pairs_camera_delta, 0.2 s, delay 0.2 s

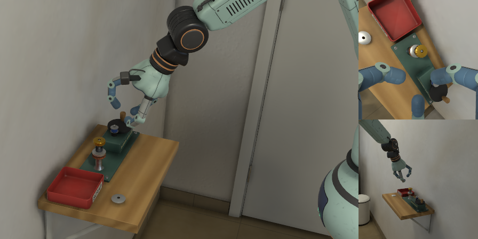R -123 -11 1218, -56 69 46, -23 -66 72, 36, tips 0 -26 133, 22 13 132, -23 13 133. Camera 780, 9 -86 -51

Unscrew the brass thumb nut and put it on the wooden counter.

position x=-6 y=+0 z=+4 rotation rx=-11.2 ry=+9.5 rz=+5.3 grip=+1 thumb thumb_x=+0 thumb_y=+0 thumb_z=+0 index index_x=+0 index_y=+0 index_z=+0 middle middle_x=+0 middle_y=+1 middle_z=+0
